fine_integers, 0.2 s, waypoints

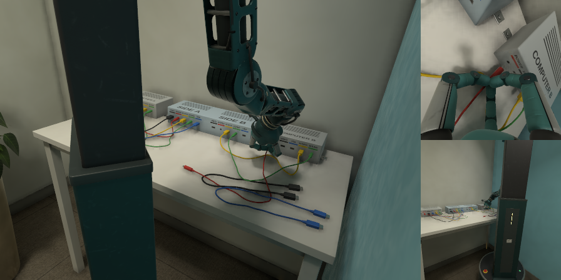R 414 219 35, 46 34 -82, 82 -51 25, 1, tips 0 -10 137, 5 3 134, -8 5 137. Base. Camera -135 -453 454, 39 82 -43, 91 -40 5
41391,21916,3518,-25221,-15238,-9246,58,0,-993,13662,527,304,13403,-845,488,13697,0,0,0

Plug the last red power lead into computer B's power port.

41587,22025,3511,-25214,-15249,-9244,0,0,-393,13253,120,100,13097,-43,-13,13090,5,0,1
